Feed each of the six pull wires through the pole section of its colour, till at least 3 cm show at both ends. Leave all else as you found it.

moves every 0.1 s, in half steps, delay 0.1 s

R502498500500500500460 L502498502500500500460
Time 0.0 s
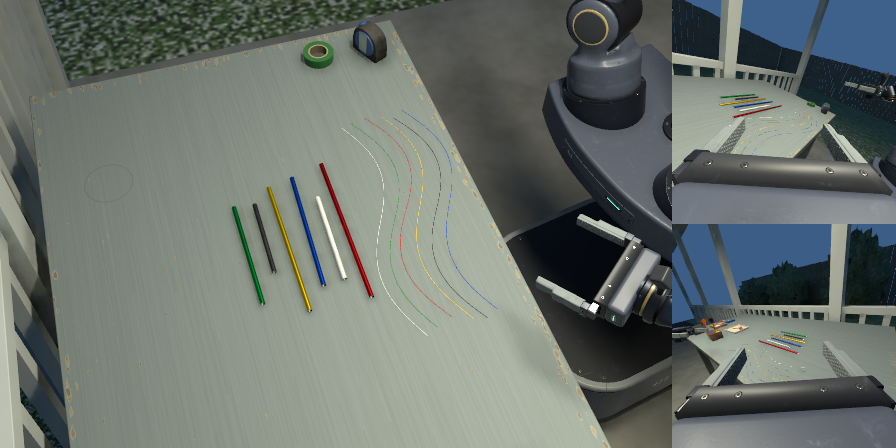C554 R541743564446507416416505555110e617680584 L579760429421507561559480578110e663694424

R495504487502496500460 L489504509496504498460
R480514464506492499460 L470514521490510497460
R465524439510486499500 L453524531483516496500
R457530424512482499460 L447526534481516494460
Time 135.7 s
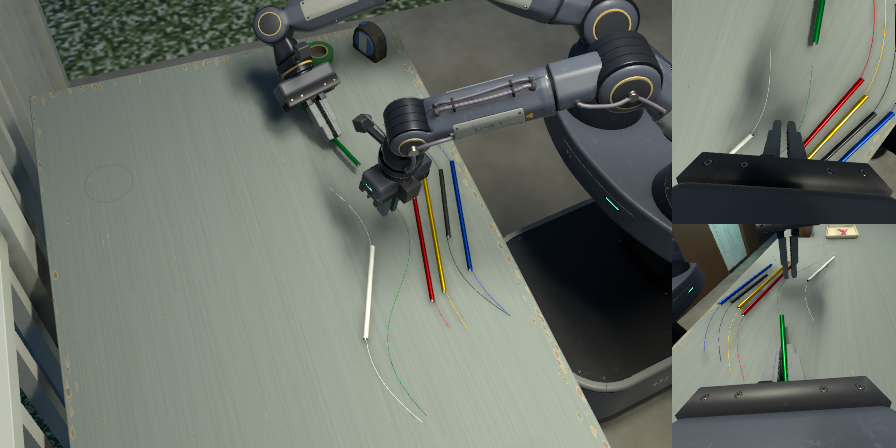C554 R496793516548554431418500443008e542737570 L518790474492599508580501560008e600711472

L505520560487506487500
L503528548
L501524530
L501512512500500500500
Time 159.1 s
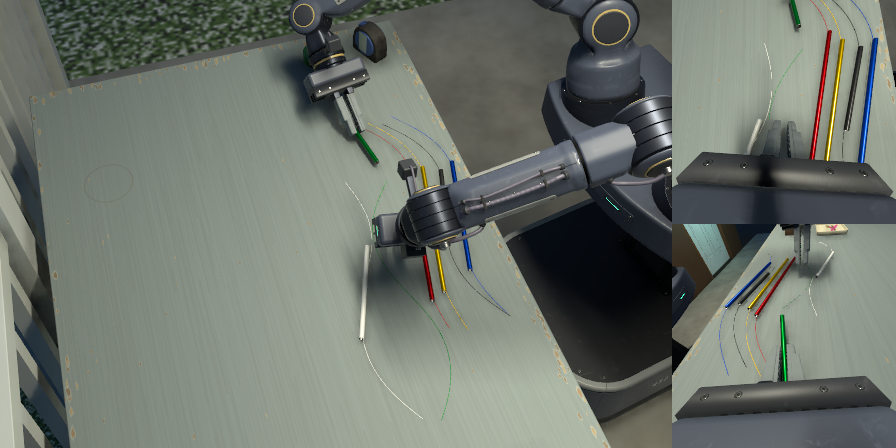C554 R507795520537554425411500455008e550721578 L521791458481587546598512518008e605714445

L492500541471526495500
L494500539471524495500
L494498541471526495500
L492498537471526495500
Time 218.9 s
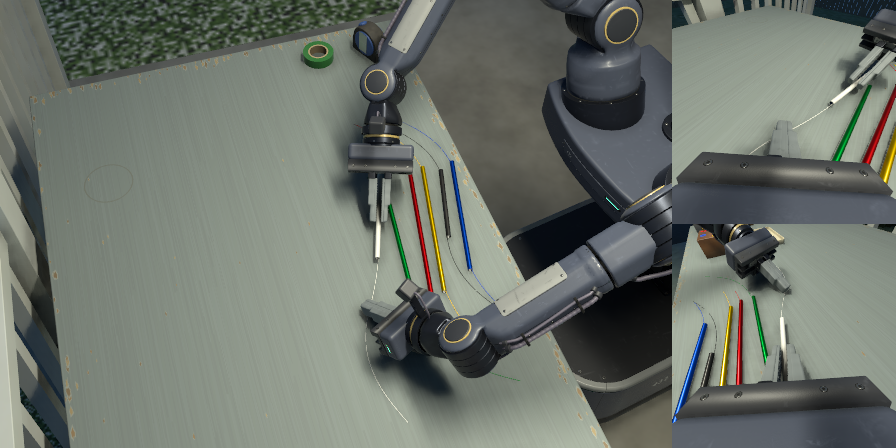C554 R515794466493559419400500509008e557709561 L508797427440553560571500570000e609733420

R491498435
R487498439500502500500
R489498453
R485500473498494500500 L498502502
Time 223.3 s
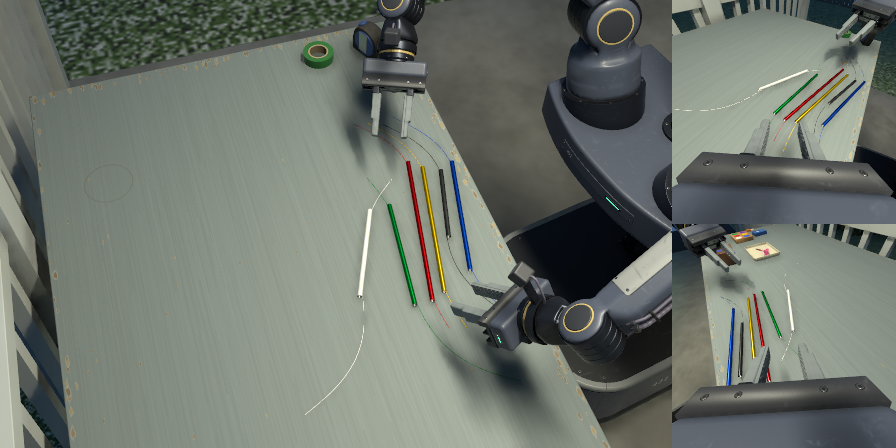C554 R520776504490556418401500512040e576694583 L548777419440556557569500572040e638704420

R523478602502502500500 L591474484500500498500
R523478600 L573480486500500498500
R522480594502502498500 L553486490500500498500
R516484577 L528492497
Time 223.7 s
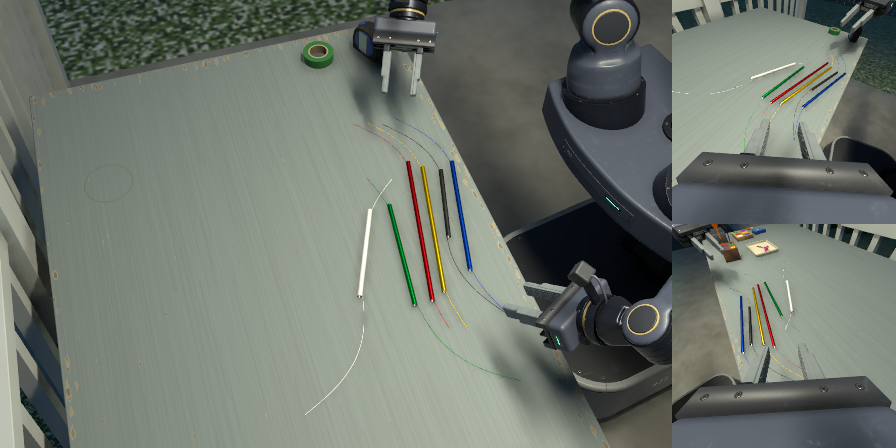C554 R525771525489557419401500514040e589689589 L565773416440557556569500573040e651697423

R512488555500502500500 L510496499
R507494529
hold
hold
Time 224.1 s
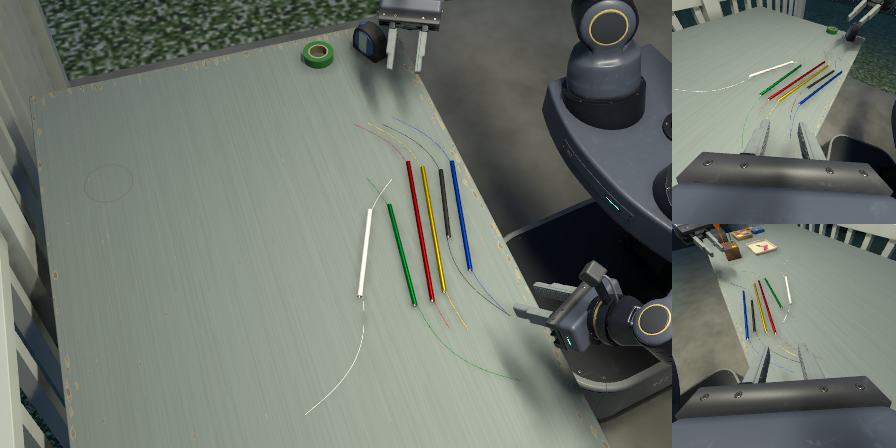C554 R527769535487557419401500515040e595687590 L568772415440557557569500572040e653696424

hold
hold
hold
hold
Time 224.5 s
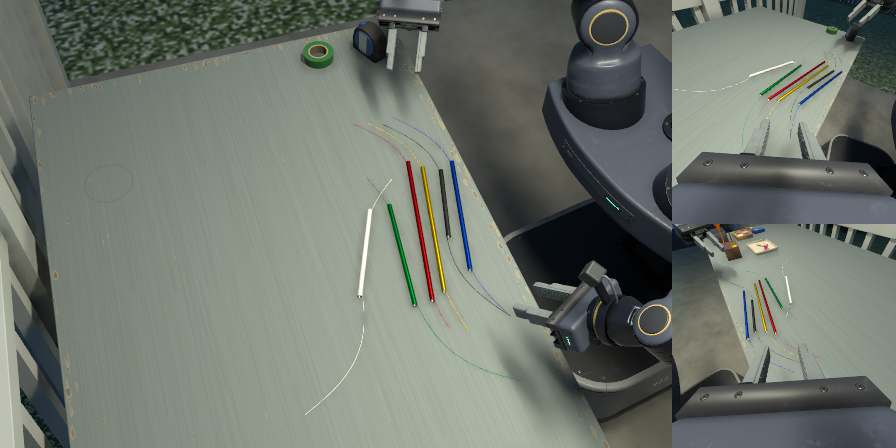C554 R527770535488557419401500515040e595687590 L568772415441557557569500572040e653696424

hold
hold
hold
hold
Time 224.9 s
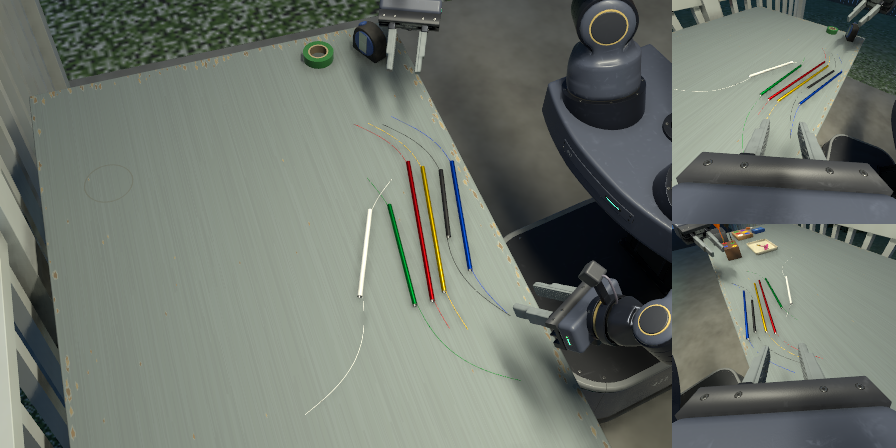C554 R527770535488557419401500515040e595687590 L568772415441557557569500572040e653696424

done
